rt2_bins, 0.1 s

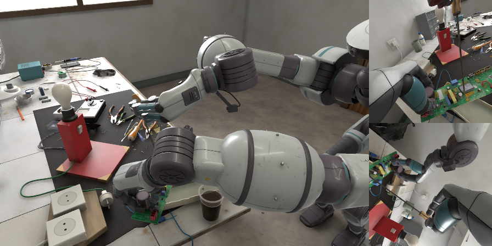R 979 -167 301, 47 -83 -30, 86 51 -6, 7, tips 22 41 153, 29 69 154, 6 68 154. L 1040 -70 95, -17 -15 -97, -73 68 2, 26, tips 19 -33 153, 29 -79 154, 6 -80 154. Camera 1165 380 603, -41 -74 -53, -86 50 -2

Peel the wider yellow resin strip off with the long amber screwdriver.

0 128 126 127 128 128 128 255 128 128 128 128 128 128 128 128 128 128 128 128 128 128 128 232 128 128 128 128 128 128 128 128 128
